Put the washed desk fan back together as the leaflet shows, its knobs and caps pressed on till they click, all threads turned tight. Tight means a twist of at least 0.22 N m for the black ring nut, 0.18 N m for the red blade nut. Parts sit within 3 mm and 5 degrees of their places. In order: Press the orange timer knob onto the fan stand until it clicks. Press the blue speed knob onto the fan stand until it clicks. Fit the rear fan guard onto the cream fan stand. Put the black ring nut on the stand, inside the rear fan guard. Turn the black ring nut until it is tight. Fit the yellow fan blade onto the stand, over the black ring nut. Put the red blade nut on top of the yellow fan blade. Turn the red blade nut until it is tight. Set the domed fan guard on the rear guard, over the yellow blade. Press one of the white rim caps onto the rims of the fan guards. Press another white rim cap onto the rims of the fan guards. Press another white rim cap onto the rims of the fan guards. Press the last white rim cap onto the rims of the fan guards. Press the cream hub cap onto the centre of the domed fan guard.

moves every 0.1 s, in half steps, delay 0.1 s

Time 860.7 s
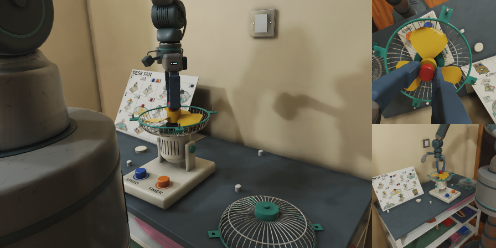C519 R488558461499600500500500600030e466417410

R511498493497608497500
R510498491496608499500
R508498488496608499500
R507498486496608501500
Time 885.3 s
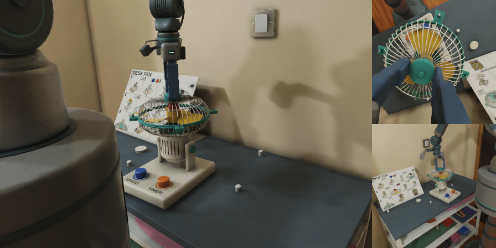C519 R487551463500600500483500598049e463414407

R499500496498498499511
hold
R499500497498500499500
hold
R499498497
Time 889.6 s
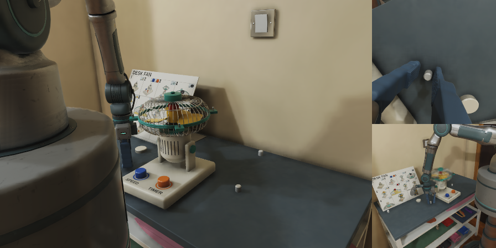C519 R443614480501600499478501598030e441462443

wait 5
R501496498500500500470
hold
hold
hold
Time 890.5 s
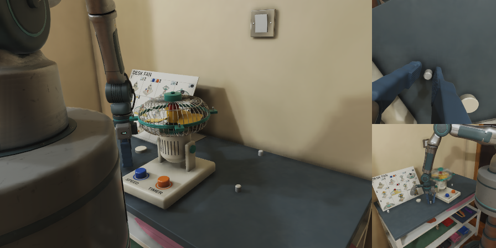C519 R443614480501600499478502598016e441462443

hold
hold
R499482496
R499454496
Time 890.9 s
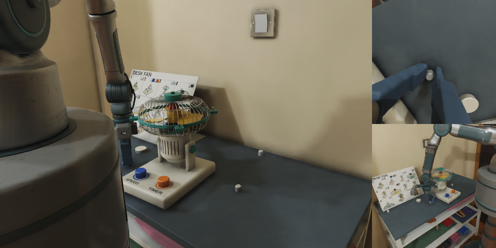C519 R443613480501600499478502598015e441461443

R499422496
R501396496
R503384492
R505382487500500500500
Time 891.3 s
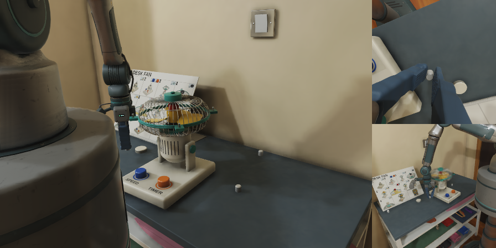C519 R444592479501600499478501598015e441444436

R508384477
R512386466502502501500
R518392455
R525398445504502501500
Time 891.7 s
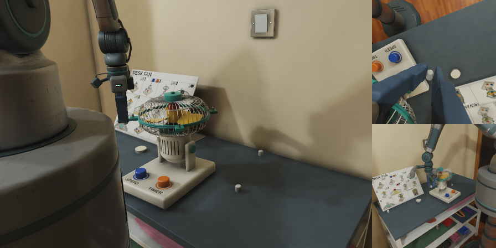C519 R446568473500600501479499598015e443423421

R533410435504504501500
R541428423504504501500
R540452427504504501500
R530476443
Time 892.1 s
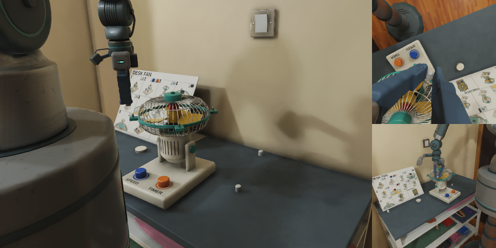C519 R455552458499600506482494598015e447408404

R518490462
R508496482
R503498491
hold
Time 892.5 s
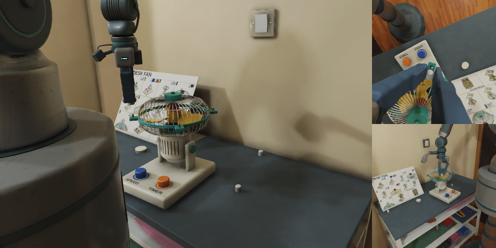C519 R457552453499600505482495598015e448406401

hold
hold
R497500503
R497504509
R497510508
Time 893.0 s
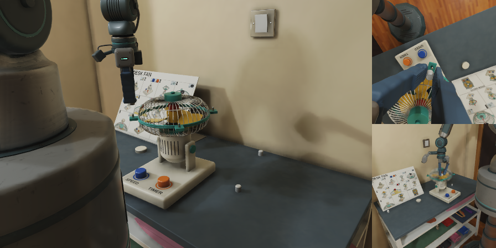C519 R457552453499600505482495598015e448407402

R498516499502500501500
R499524496
R499528496
R499524497
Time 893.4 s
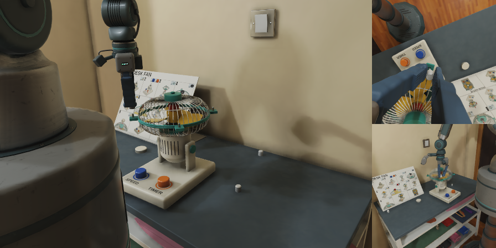C519 R457557454499600506482494598015e449410406

R499520496
R499518496
R499520496
R499518497
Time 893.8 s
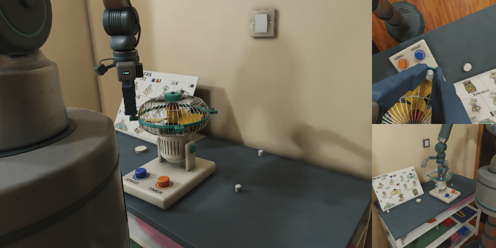C519 R457562454499600506482494598015e449412409

R499520496
R499522496
hold
R499516496
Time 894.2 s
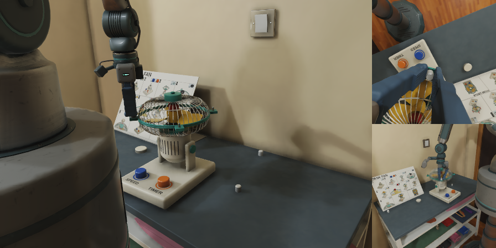C519 R457562454500600506482494598015e449413410

R499508496
R499500496
R499492496
R499490496
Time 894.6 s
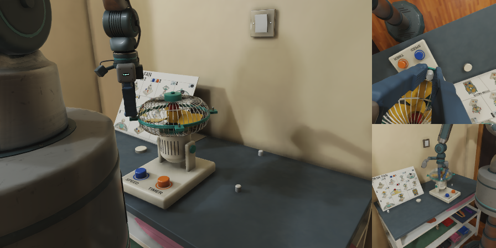C519 R457562454499600506482494598015e449412409

hold
hold
R499490496500500500515
hold
hold
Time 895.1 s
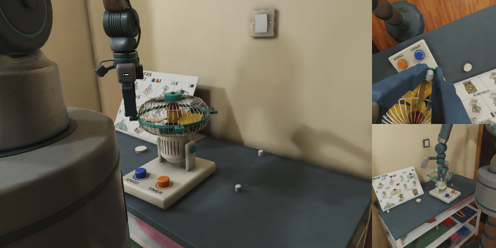C519 R457561454499600506482494598025e449412409

R499496496
R501484496
R501460498
R515442494498502499500
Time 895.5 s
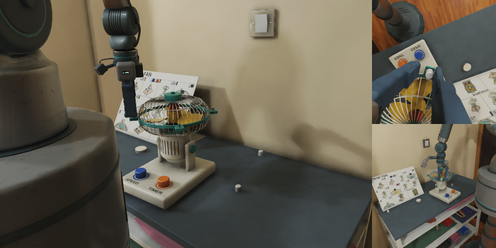C519 R457559454499600506482494598030e449409406

R540436482498506499500
R570440469498512499500
R592448460498516499500
R606460456498518499500
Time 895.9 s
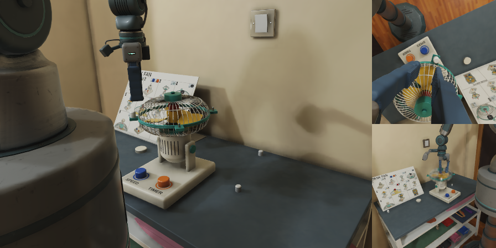C519 R468546450500600505489495599030e453403394

R611476454496520499500
R615496455496520499500
R616514460496520499500
R614532463496518499500
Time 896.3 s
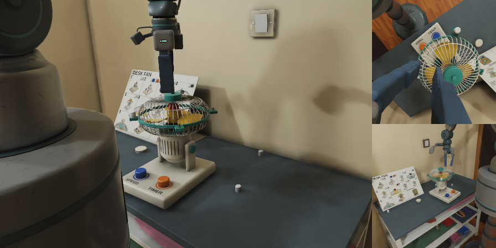C519 R492542441500600503503497600030e465403390

R609548468496516499500
R600564473496514499500
R594576480497512497500
R586588485497510497500
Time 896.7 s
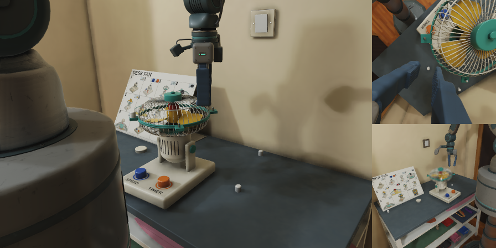C519 R516554435499600500515500599030e482414395

R575598490499506497500
R561606494499504497500
R550612496
R532618498501502498500
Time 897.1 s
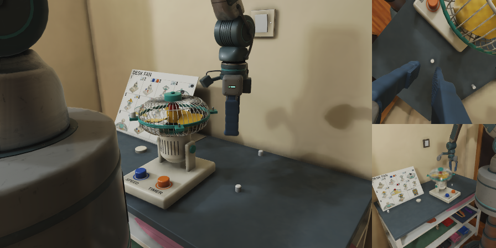C519 R531575433499600499520502598030e498432402

R515622499
R504614499
R498594499
R496562499
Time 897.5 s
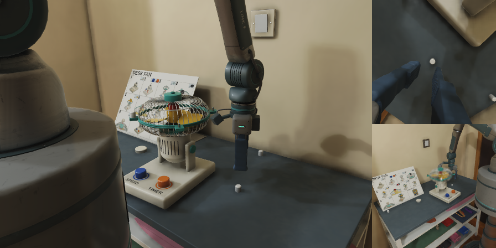C519 R535600433499600499520502598030e507451408

R496526499
R499504497
hold
hold
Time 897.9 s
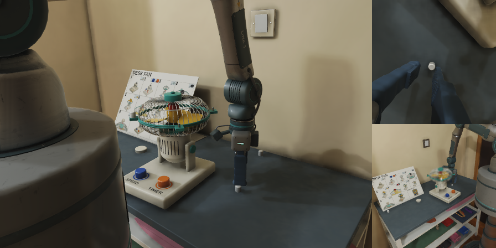C519 R535606433500600499520501598030e508454409

R499504502
R500510506
R501518504
R498526499
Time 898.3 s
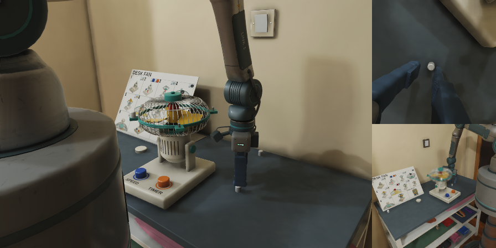C519 R535608434500600499520501598030e508457410

R499528497
R499524497
R499512497
hold
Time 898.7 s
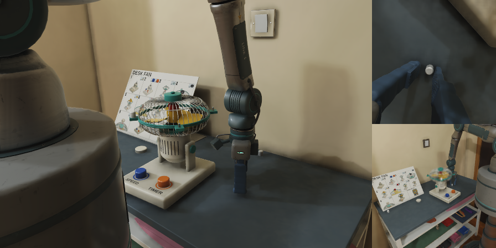C519 R535614434500600499520501598030e509461411

hold
R499498497500500500470
hold
hold
R498496499
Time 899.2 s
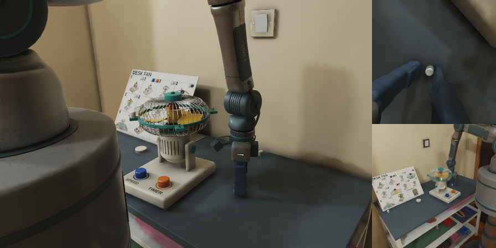C519 R535614434500600499520501598017e509462411

hold
hold
R499494497
R499468497
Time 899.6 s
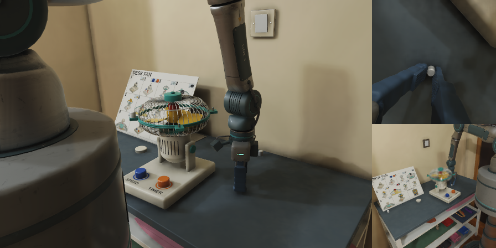C519 R535614434500600499520501598015e509461411

R500438500
R499408502
R497390508
R496382518500498500500
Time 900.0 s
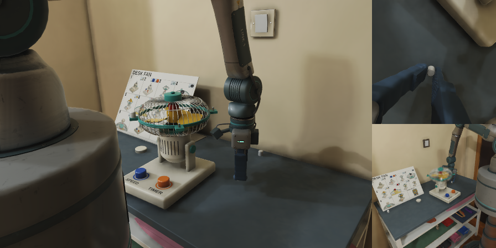C519 R535599435500600499520501598015e504446407

R493384527500494500500
R489390538502490501500
R485394550504484501500
R478398558504476501500
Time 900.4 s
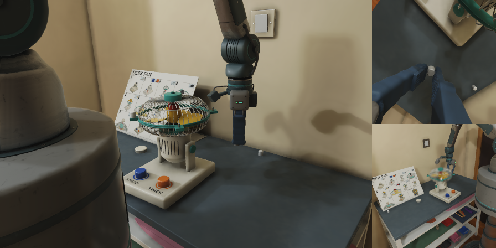C519 R533575442501600501515499599015e494430403

R469406565506472500500
R456420572506468500500
R449436573506468502500
R456460561504478501500
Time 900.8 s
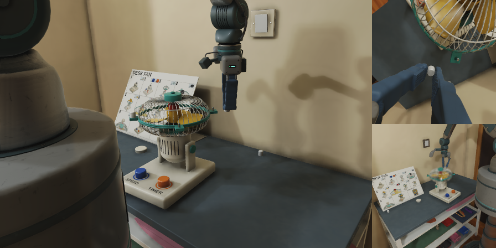C519 R526556457501600504492496600015e483421404

R468480542502486501500
R484492522502492501500
R494496506
hold
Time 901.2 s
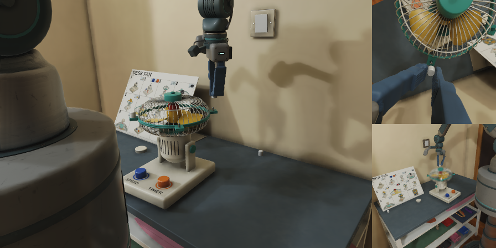C519 R520552465500600505482495598015e480421406

R499496497502500501500
hold
R499498497
hold
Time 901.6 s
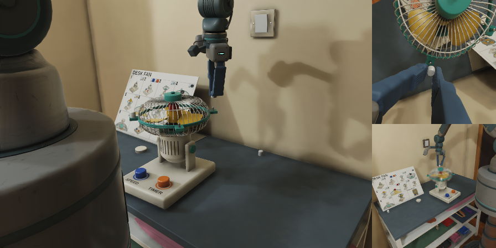C519 R520552466499600506482494598015e480421406

hold
R496500494
R493504491
R494510492
R499516496
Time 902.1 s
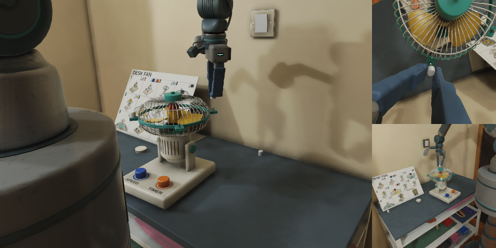C519 R519553465499600506482494598015e480421406

R501524496
R501528496
R499526497
R499520497
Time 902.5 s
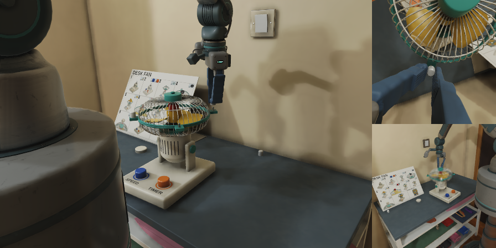C519 R519559465499600506482494598015e482425409

R498518495
R499518496
R499518497
R499522497
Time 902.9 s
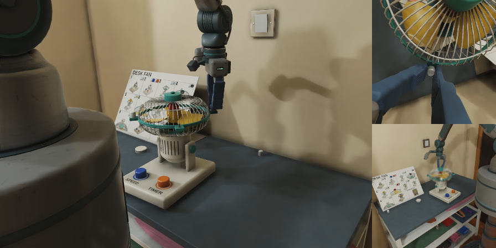C519 R519562465499600506482494598015e483427410

R499524497
hold
R499518497
R499510497
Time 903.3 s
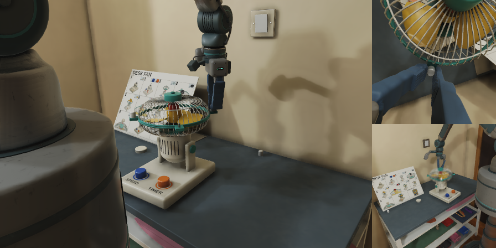C519 R519562465499600506482494598015e483427410

R499500497
R499494497
R499492497
hold
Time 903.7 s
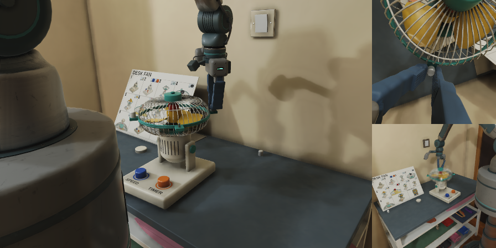C519 R519562465499600506482494598015e483426410

hold
R499492497500500500515
hold
hold
hold
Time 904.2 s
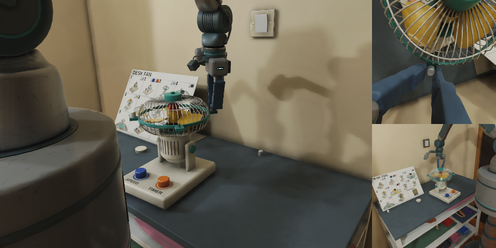C519 R519561465499600505482495598030e483426409

R499486497
R500466500
R509456499501498498500
R527462495501494496500
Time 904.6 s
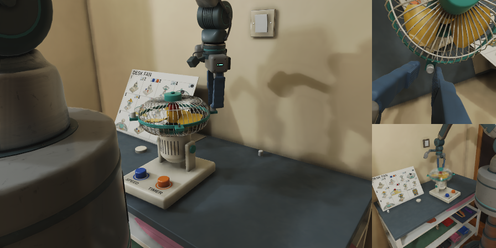C519 R519557465499600506482494598030e481423407

R556472490500488494500
R587482486501482490500
R606490486503478486500
R612494484503476484500
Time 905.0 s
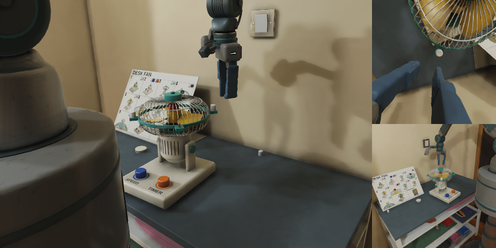C519 R534552464505600507472495596030e487424404

R609500485503478484500
R605506485503478484500
R587514488503482486500
R558520492503488491500
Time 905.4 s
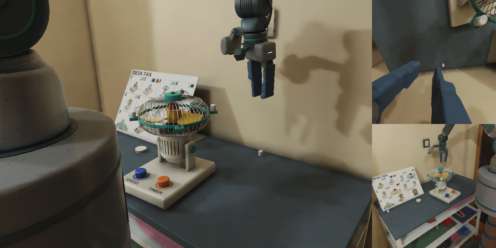C519 R557553461514598510455497589030e496430402

R529518495503494492500
R508508496501498496500
R499500497
hold
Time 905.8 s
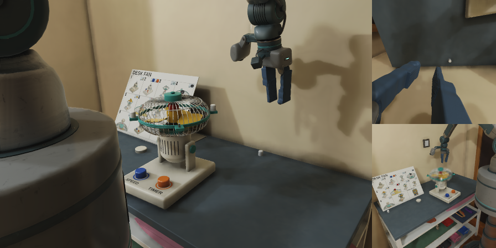C519 R563556460517598512451497587030e498432402

hold
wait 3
R496498499
hold
hold
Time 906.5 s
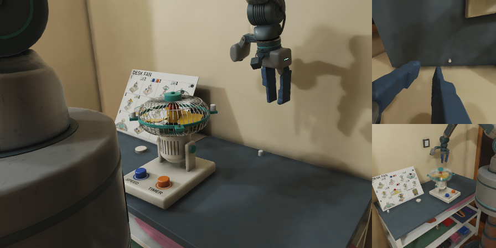C519 R563556460517598512451498587030e498432402

hold
B499503500
B497512500
B494525499
B490537499
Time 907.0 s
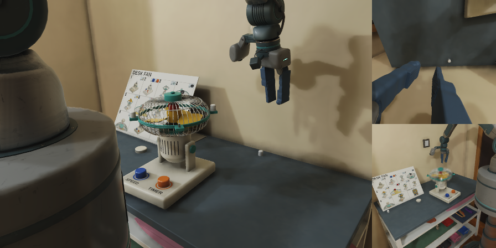C519 R561556462517598513451497587030e494432406

B488547499
B486555499
B485559499
B485559499
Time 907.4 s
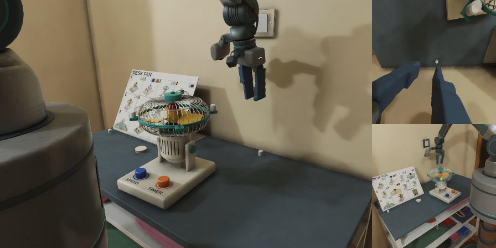C519 R544556476517598512452497588030e476432420

B485556500
B487551500
B489543499
B492532499
